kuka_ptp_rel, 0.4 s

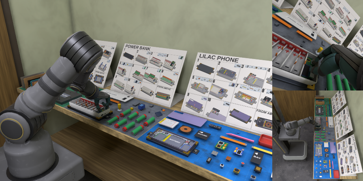R joints 58 43 82 136 -112 50 116, 457 93 38, 13 13 -98, 96 -26 9, 11, tips 12 23 105, 13 56 106, 5 37 62. Torso joints 489. Base. Camera -184 -594 494, 74 57 -37, 60 -80 -2

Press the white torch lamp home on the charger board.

PTP_REL {A1 1.67, A2 -1.00, A3 2.36, A4 -0.23, A5 2.61, A6 -0.35, A7 -1.86}
GRIP(10.9)
